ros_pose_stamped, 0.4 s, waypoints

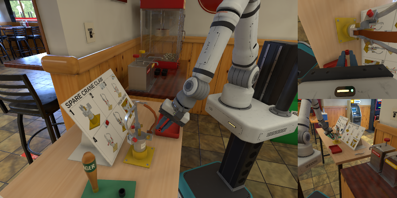R 530 81 1015, 43 -28 -86, 73 -46 51, 13. Base. Camera 751 558 1423, -29 -84 -46, -95 32 1
pose: {position: {x: 0.5300, y: 0.0812, z: 1.0147}, orientation: {x: 0.845, y: 0.464, z: 0.125, w: 0.235}}
gripper: {position: 0.0128}
base: {forward: 0.0000, left: 0.0000, turn_left: 0.000}

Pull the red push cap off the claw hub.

pose: {position: {x: 0.5038, y: 0.0865, z: 0.9698}, orientation: {x: 0.872, y: 0.480, z: 0.042, w: 0.083}}
gripper: {position: 0.0002}
